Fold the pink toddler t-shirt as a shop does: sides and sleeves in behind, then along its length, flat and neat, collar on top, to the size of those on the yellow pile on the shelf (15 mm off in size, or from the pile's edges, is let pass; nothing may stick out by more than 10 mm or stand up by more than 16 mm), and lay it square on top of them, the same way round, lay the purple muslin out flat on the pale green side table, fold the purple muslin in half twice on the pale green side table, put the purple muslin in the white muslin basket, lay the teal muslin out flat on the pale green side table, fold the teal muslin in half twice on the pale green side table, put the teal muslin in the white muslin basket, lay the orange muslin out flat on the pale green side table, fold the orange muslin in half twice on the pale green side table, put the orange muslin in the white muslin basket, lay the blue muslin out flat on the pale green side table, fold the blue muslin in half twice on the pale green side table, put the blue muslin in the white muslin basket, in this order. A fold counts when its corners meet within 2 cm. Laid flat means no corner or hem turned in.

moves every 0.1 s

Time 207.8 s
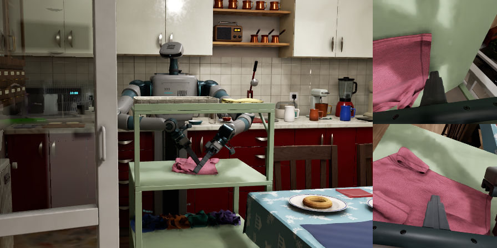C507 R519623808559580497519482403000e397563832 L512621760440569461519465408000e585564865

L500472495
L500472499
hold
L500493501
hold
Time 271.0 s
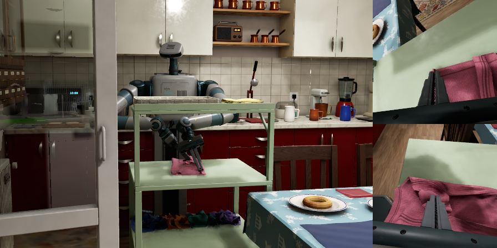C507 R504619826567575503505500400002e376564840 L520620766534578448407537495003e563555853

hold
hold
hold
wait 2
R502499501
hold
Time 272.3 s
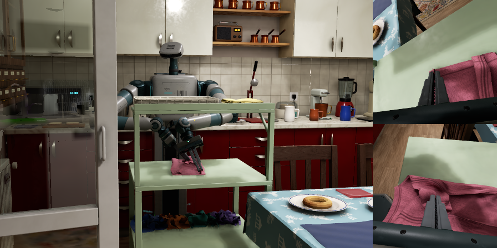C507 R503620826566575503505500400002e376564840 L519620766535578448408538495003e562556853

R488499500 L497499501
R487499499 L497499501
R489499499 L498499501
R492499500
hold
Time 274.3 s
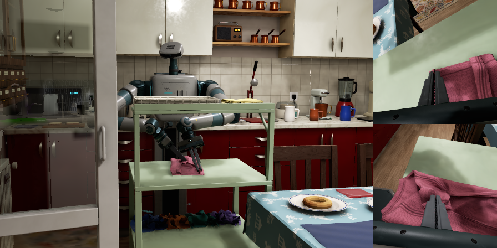C507 R499620825568572514520500402002e372563842 L518621766528580447405531495003e565557854

R502500499501484497500 L501500501500500509500
R502500500500488498500
hold
hold
hold
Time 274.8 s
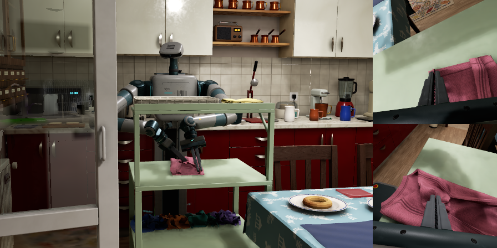C507 R499620824567571523532500405002e375564841 L518621766523581447403524496003e569557855

hold
hold
hold
L500500501
L500501501
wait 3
R501499501500500500518 L501499501500500500517
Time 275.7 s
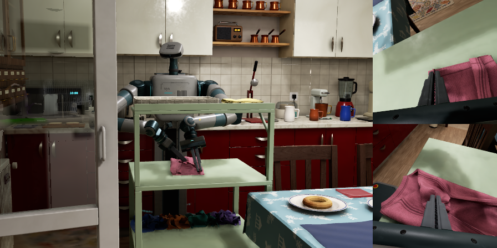C507 R499620824567571523532500405002e375564841 L518621766523581447403525496003e568558855

hold
hold
hold
hold
hold
L500499501
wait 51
L501498501
hold
hold
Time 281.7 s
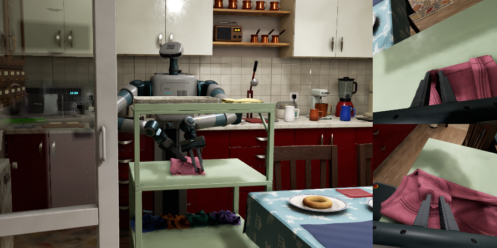C507 R499620824567571523532500405020e375564841 L518621766523581447403525496020e568558855

R497492501 L499492502499500502500
R494485501 L498486502499500503500
R492479501 L497481502499500503500
R492477503500501501500 L498479503500500504500
R495476506499503504500 L503479508501500509500
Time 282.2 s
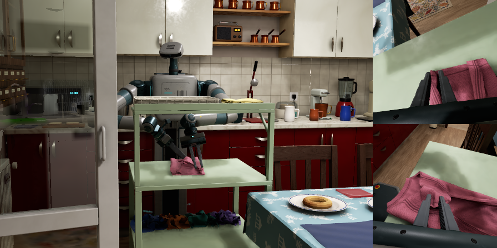C507 R497614824567571522532500405020e373561841 L517616766520582446402521495020e570556855

R498474509498505508500 L509479514502500514500e533494510
R502473512497506511500 L514480519503500519500
R503472513497507512500 L515479521504500520500
R503472514497507512500e512468485 L515479522505500521500
R502474513497507511500 L513480521504500520500
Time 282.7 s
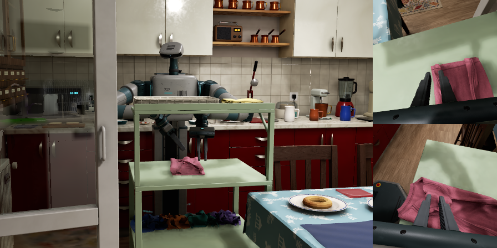C507 R497604829558580514523500403020e374551837 L522608773499587450400496496020e586555861

R501480509498505508500 L510485515503500515500
R501489506
L502497504
hold
hold
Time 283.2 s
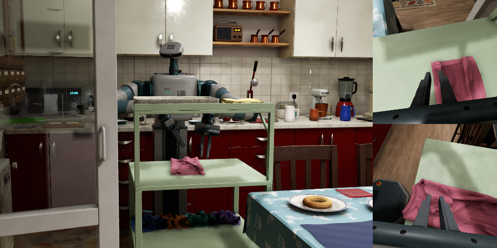C507 R497600830554584511519500402020e377545834 L524605776490587452401486495020e593555866

hold
R503501502499499502510 L502500501502498506514
R505502503499499503500 L503502501504495513500
R507504503499499504500 L505504501505493518500
R508504503499500504500 L506505501505492520500
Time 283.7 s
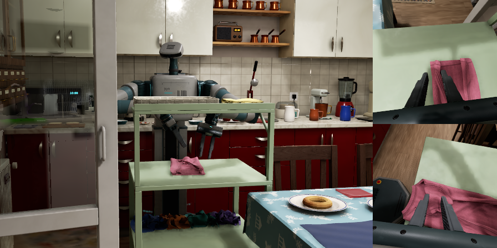C507 R499601831551585511520500402030e379545833 L525606776481587455404473490034e595558868

R508505503499500504500 L506505501505492520500
R508504504499500504500 L505504500506492521500
R507504504499500504500 L506504500506492520500
R507504503499500504500 L505504500506492521500
R507504504499500504500 L505504501505492520500
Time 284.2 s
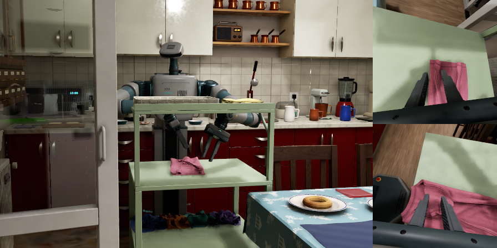C507 R502603832546588510520500402030e385544830 L527608776461582459417449476034e599564874

R508504504499500504500 L505505501505492520500
R507505503499500504500 L506505501505492520500
R507505503499499504500 L505504500506492520500
R506505502499500503500 L503504500509491518500
R505504502 L501503499512490514500
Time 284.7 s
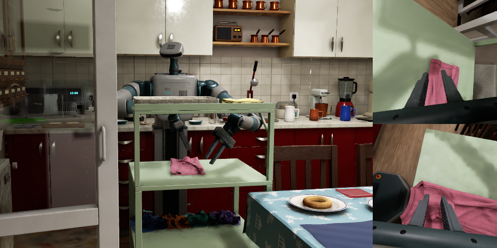C507 R505605833542591509521500402030e391544828 L529611776445573461437432462034e601571879

R503504502 L500503498515489512500e491499492
R502505502 L499502498516488510500
R502505502 L499502498517488510500
R502505502 L499503498517488510500
R502505501 L500503498517488510500
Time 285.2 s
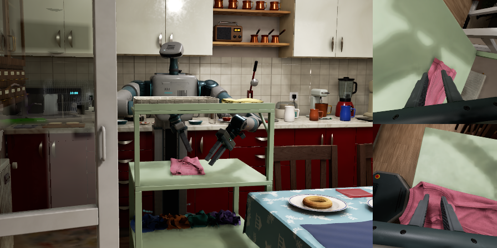C507 R506608833541591509520500402030e393545828 L529612775440573468456436437034e598571877

R502505501 L500503498517489510500
R502505502 L499503498517489510500
R503505502 L500503498517489509500
R503505502 L499502497517488509500
R503505502 L499502498517488509500
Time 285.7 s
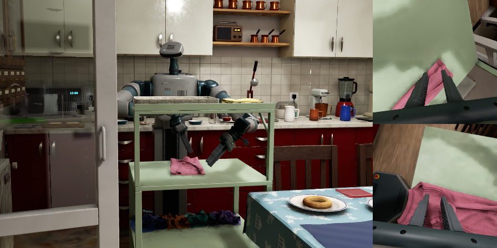C507 R507610833541591509520500402030e394547828 L529614773434571475475449418034e594571873

R501504501 L498502497517488508500
R500504501 L496502498518488506500
R499503500 L495502497518489504500
R499504501 L494502498519489503500
R499504501 L493502498519489503500
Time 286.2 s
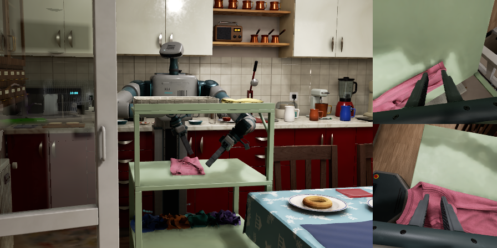C507 R507612833541591509520500402030e394548828 L527615772432571483493471405034e588569868

R499504501 L494502498519489503500
R499503501 L494501498519489503500
R499503501 L495502498518490502500
R499502501 L496500499513492502500
hold
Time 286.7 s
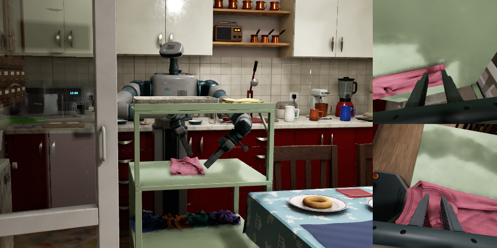C507 R507614833541591509520500402030e394549828 L525616770431572491507494400034e580565862

L499499502502498500500
hold
hold
hold
R497503500
R494507500
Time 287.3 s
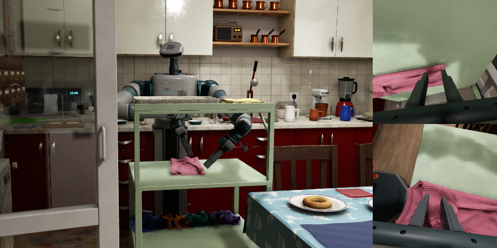C507 R507614833541591509520500402030e394549829 L525616771431572491508495400034e580565862

R492510499
R491511499
R491511499
R491511498
R492511499
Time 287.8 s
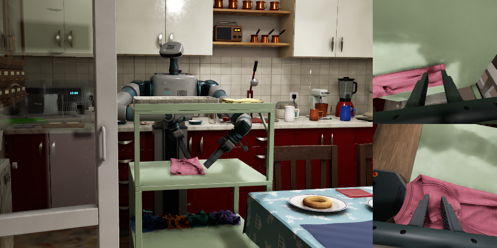C507 R503618832541591509520500402030e391551830 L525616771431572491508495400034e580565862

R492510499
R494507500
hold
hold
hold
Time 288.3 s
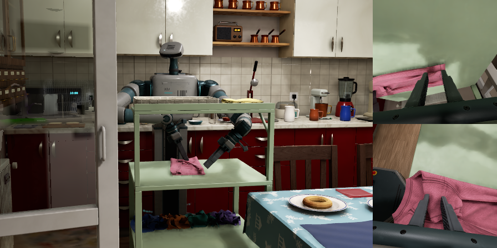C507 R501621832541591509520500402030e389553831 L525616771431572491508495400034e580565862

hold
R500500501
R500501501
R500502501
R500503501
R500503501
R500504502
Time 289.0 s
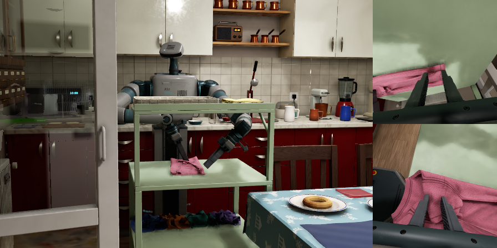C507 R501622832541591508520500402030e389554831 L525616771431572491508495400034e580565862

R500504502
L500499501
R500499501
hold
hold
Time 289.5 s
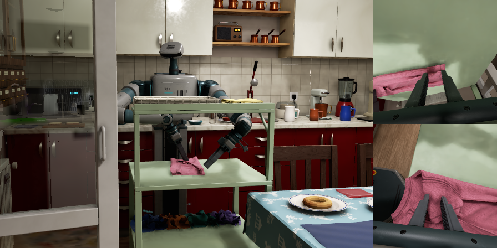C507 R501622832541591508520500402030e389554831 L525616770431572491508495400034e580564862

hold
L500498502
hold
L498500502
R499500501 L494504502
L489507503
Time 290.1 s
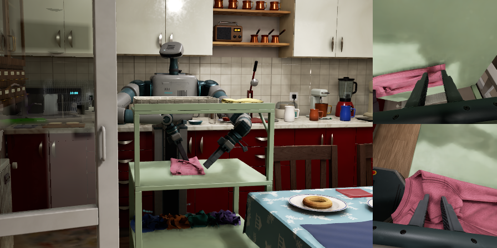C507 R501622832541591508520500402030e389554831 L524617771431572490508495400034e580565862

L486509503
L485508503
L485506502
L485503501
L486502500
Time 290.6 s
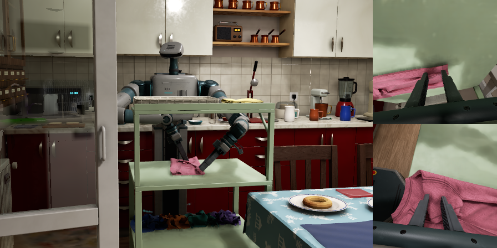C507 R501622832541591508520500402030e389554831 L519620771431572491508495400034e577567862

L486501500
L485501500
L484500500
L482500500
L484500500
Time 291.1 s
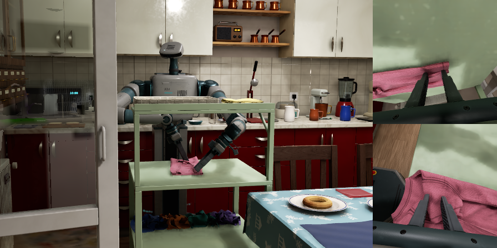C507 R501622832541591508520500402030e389554831 L512621770431572491508495400034e574568861

L490501501
L495501501
L499502501
L501499503
L504490507
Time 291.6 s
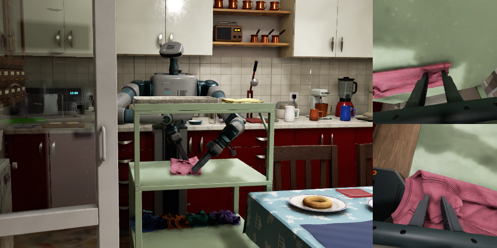C507 R501622832541591508520500402030e389554831 L511621770431572491508495400034e572568861

L507481511
L510475513
L512477518
L514486528e532505518
L516496538
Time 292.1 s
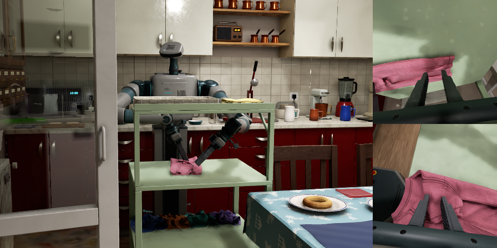C507 R501622832542591508520500402030e389554831 L515614777432572490509494401034e582569865

L518503545
L514506543
L505509530
R500500501 L496511516
L489512506
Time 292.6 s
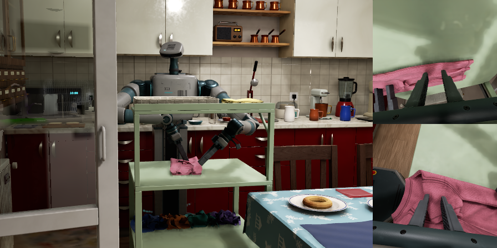C507 R501622832541591508520500402030e389554831 L518617790431572490509494401034e594575876

L487511502
L487507501
L487504501
L486502500
L485501500
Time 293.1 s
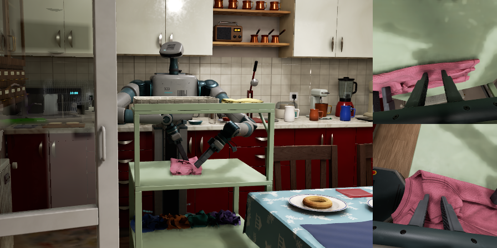C507 R501622832541591508520500402030e389554831 L513620790431572490508495400034e591577875

L486501500
L488501500
L492501500
L496502500
L499502501
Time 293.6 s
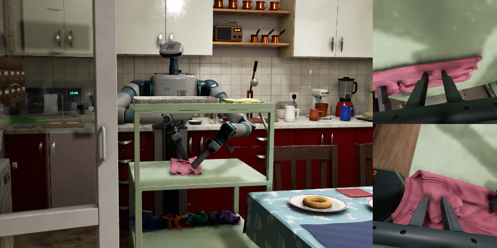C507 R501622832541591508520500402030e389554831 L509621789431572490508495400034e589578874

L500502501
hold
hold
L499500501
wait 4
L501487497502500500500
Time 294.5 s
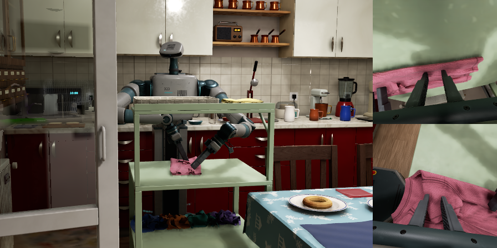C507 R501622832541591508520500402030e389554831 L509622789431572491508495400034e588578874

L503477492504500500500
L505476478
L507485464
L507494454
L507498452
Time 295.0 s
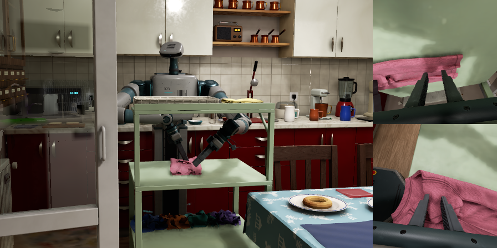C507 R501622832541591508520500402030e389554831 L511616777431572494508499400034e581571866

L505501466
L503504482
L501508495
L501509500
L500510501
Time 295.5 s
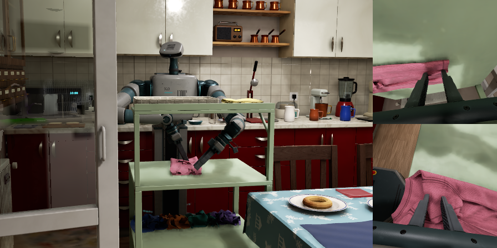C507 R501622832541591508520500402030e389554831 L512618770431572493508499400034e572566860

L500510501
L500510501
L501509501
L502506502
L504502502
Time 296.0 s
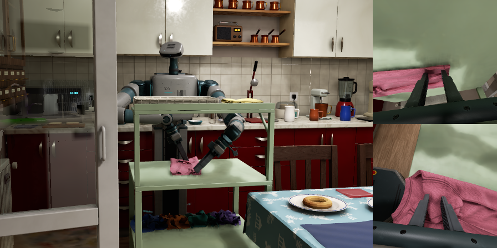C507 R501622832541591508520500402030e389554831 L512622770431572493508498400034e570567860

L506501502
L507501502
L508501502
L507501503
L506501502
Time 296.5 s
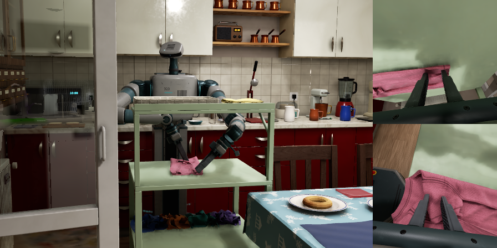C507 R501622832541591508520500402030e389554831 L515622771431572493508498400034e571567860

hold
L502501502
hold
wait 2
R501500504 L504502506500499499500
R501500508500498500500 L506502510500498499500e515505508
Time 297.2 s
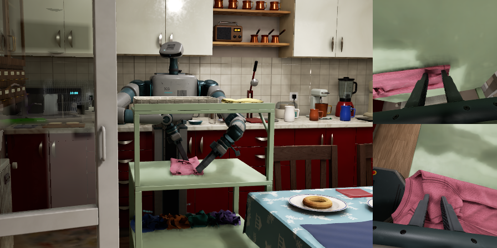C507 R501622832542591508520500402031e389554831 L515622771431572493509498400034e572567860

R501500511 L509502514500497499500
R502500512501497501500 L509503516501497499500
R502500512501497501500 L509503516501497500500
R502500512501497500500 L508503515501497500500
R501500512500497500500 L509503515500497500500
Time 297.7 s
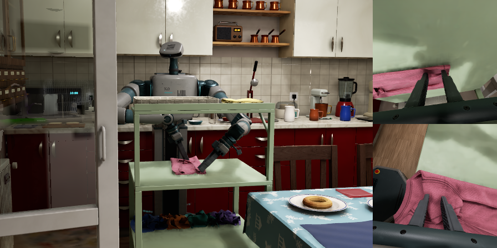C507 R502622836541591510524500403031e390554831 L518622776431572489513498401034e581571866

R501500513500496500500 L508503516500497499500
R501500513 L508503516501497499500
R501500513500496500500 L508503516501497499500
R501500512500497500500 L508503516501497500500
R501500512500497500500 L508502516
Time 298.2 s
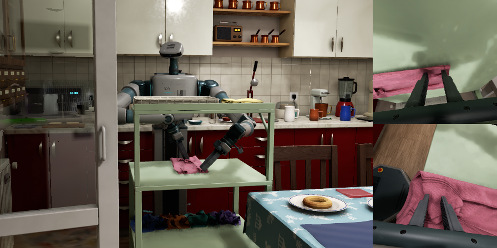C507 R502622841540591512529500404031e390555831 L521622781432572486518498402034e589574872

R501500512501497500500 L508502516501497500500
R501500512501497500500 L508502516
R501500512501497500500 L508503516501497499500
R501500512500497500500 L507502515500497499500
R501500509 L505502511
